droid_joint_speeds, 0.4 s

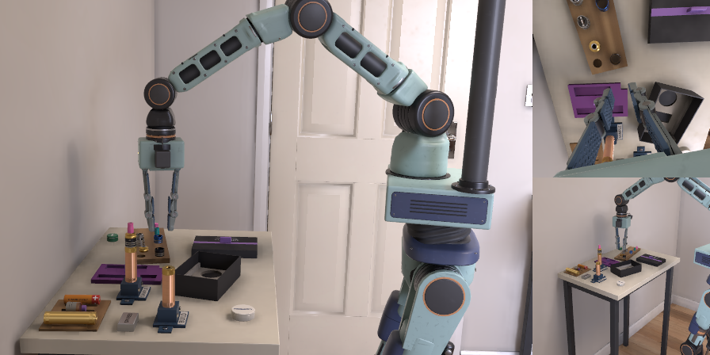R joints -30 50 -13 77 12 55 80, 583 230 109, 0 0 -100, -90 -43 0, 29. Torso joints 441. Base. Camera 104 1507 498, 18 -96 -21, -98 -20 3

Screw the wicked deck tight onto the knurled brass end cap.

[0.48, 0.24, 0.18, -0.42, -0.17, 0.15, -1.03, 0.79, 0.000, 0.000, 0.000, 0.000]
